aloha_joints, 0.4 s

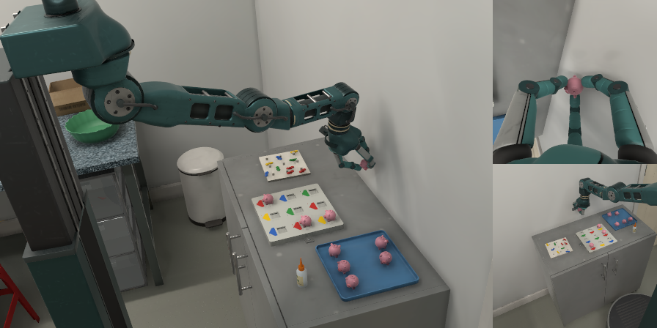R joints -19 60 27 9 -90 23, 694 207 123, 56 6 -83, 83 -14 55, 26, tips 0 -22 152, 18 10 152, -18 10 152. Torso joints 706. Base. Camera 251 -992 943, 7 84 -53, 98 -15 -11
[-0.325, 1.050, 0.471, 0.160, -1.578, 0.394, 0.17, 0.000, -0.022, 0.152, 0.018, 0.010, 0.152, -0.018, 0.010, 0.152, 0.706, 0.000, 0.000, 0.000]

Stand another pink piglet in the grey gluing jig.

[-0.441, 1.070, 0.478, 0.361, -1.564, 0.807, 0.07, 0.000, -0.015, 0.149, 0.008, 0.005, 0.147, -0.008, 0.005, 0.147, 0.706, 0.000, 0.000, 0.000]
